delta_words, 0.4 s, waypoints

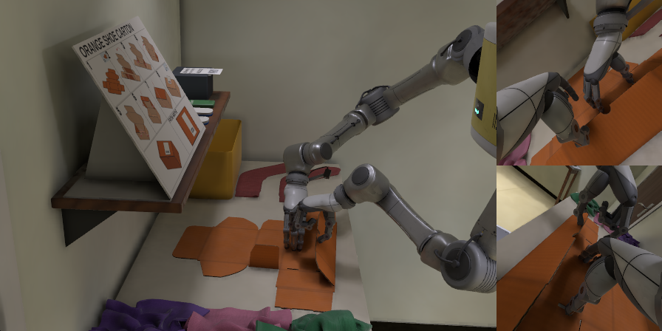R 150 786 1516, -2 100 -2, -15 -2 -99, 98, tips 9 -5 134, 25 109 135, 8 109 135, -11 109 131. L 164 726 1419, -21 98 7, 93 22 -31, 39, tips 13 -13 128, 16 -89 129, 7 -47 80, -10 -44 71. Base. Camera 803, 0 35 94, 100 -1 0

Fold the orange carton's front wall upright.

R right 3 down 17 away 5 tipaway 1 tipright 1 close 15t500502501i500500500m496490502r500500500 L left 8 down 10 away 2 tipaway 0 close 1t500499499i500500500m500500500r500500500 B500500500
